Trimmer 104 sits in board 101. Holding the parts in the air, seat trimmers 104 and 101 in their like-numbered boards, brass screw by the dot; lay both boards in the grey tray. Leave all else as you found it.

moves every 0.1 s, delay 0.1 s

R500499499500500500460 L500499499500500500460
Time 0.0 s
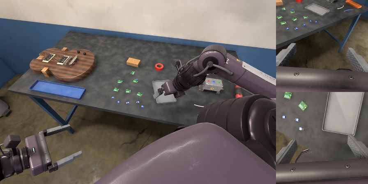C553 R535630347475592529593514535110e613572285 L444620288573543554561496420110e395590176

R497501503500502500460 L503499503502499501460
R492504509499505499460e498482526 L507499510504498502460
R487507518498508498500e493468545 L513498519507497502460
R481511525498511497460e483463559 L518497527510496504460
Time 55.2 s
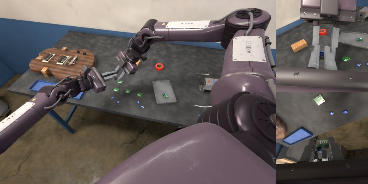C553 R472624368442580485557526422029e574545337 L473617368573526563556528422009e408577250

hold
hold
L498500498
L500497499
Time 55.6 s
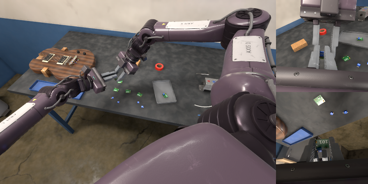C553 R472624368442580485557527422029e574545337 L472618368573527563556528422009e407577250

L501496499
L501496498
R501498498 L501497498
hold
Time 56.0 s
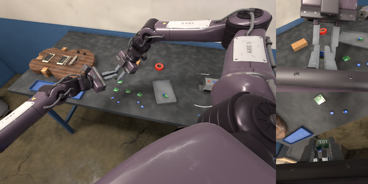C553 R473624368441579485557527422029e574545336 L473617368573528563557528422009e407576250

hold
L500499498500500500514
hold
hold
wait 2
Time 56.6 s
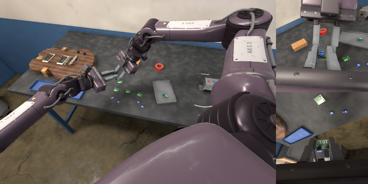C553 R473624368441580485557527422029e574545336 L473617368573528563557528422023e407576250

hold
L495496494
R501500499500501499500 L489494489
R508503500500502497500 L487494487
R518506501499504495500 L489495489
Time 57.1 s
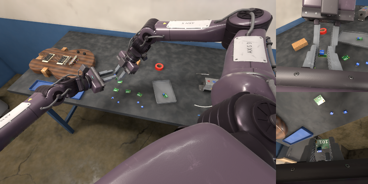C553 R473624368442580485556526422029e574545336 L470616366572528563557528422023e404575248

R530511503498506492500 L492496492
R539516506497508490500 L495497494
R545519508497509488500 L498498496
R548520507498510487500
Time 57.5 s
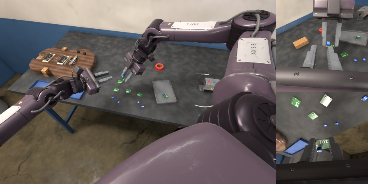C553 R488630371451587488550516415029e579546334 L467614363572528563557528422023e401574245

R549520507498511486500
R549520507498512486500
R550520507499512487500
R550520507500512487500
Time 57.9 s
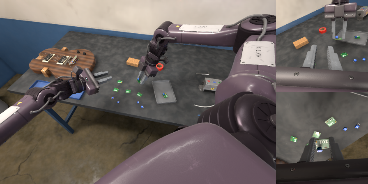C553 R510640375468594492537505407029e584548331 L466614363573528563557528422023e401574244

R550520508500512487500
R549519508501511487500
R544518506501510488500
R536517505501509491500
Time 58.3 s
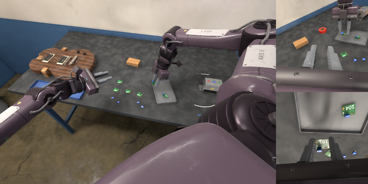C553 R532649379486599496520499402029e586550330 L466614363573528563557528422023e401574244

R524515503502506494500
R514514501501503496500
R506512500501502498500
R501509499
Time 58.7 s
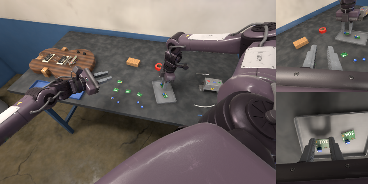C553 R541656381494600498512499401029e585551330 L466614363573528563557528422023e401574244

R499506498
R499504498
hold
hold
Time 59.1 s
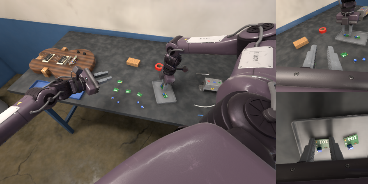C553 R541659381494600499512500401029e585552330 L466614363573528563557528422023e401574244

R500499499
hold
R500499498500500500512
R500498498
R500497498
R500497499
hold
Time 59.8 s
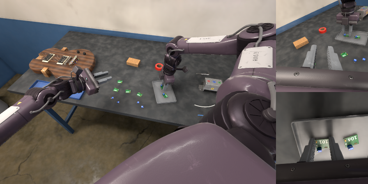C553 R541659381494600499512500401035e585552330 L466614363573528563557528422023e401574244

hold
hold
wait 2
R500490498500500500509 L500499498500500500540
R500481498 L500499498500500500540
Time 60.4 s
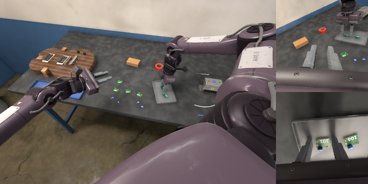C553 R541658381494600499512499401041e585552330 L466614363573528563557528422023e401574244

R500473497504500500500 L500498498500500500540
R500469496509500500500 L500498498501500500540
R500471494513500500500 L500499498501500500529
R500476493515500500500
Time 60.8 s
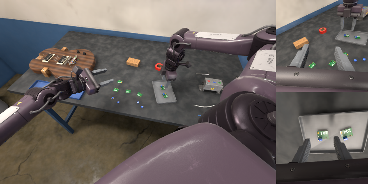C553 R541645380494599511512512401050e595551322 L466614363573528563557528422070e401574244

R500478493516500500500 L500499498
R499478494516500500500
R499481495514500500500
R500485495511500500500e512508483
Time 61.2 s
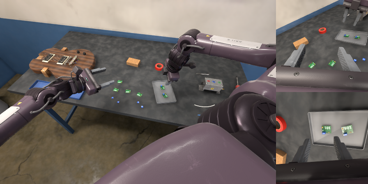C553 R541636378494594534512534407050e604554312 L466614363573528563557528422070e401574245

R500489496508500500500
R499492497506500500500
R500496497
hold
